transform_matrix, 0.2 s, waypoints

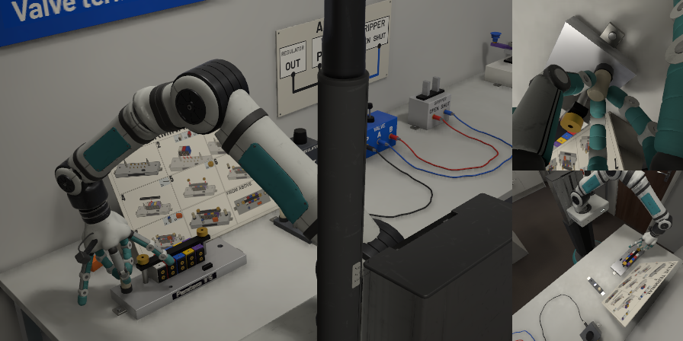R 619 117 71, -14 -19 -97, 94 -34 -7, 16, tips 0 -16 147, 98 -32 141, 11 13 147, -9 13 147, -97 -32 142. Base. Camera -527 703 935, 68 -57 -45, -66 -75 -3
matrix: 0.316 0.938 -0.144 0.619 0.920 -0.340 -0.195 0.117 -0.232 -0.071 -0.970 0.071; gripper: 0.016; thumb: 0.000 -0.016 0.147; index: 0.098 -0.032 0.141; middle: 0.011 0.013 0.147; ring: -0.009 0.013 0.147; little: -0.097 -0.032 0.142
base: 0.000 0.000 0.000

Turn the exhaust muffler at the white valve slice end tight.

matrix: 0.503 0.844 -0.185 0.619 0.832 -0.531 -0.159 0.117 -0.232 -0.074 -0.970 0.071; gripper: 0.002; thumb: 0.000 -0.015 0.146; middle: 0.010 0.012 0.146; ring: -0.008 0.012 0.146
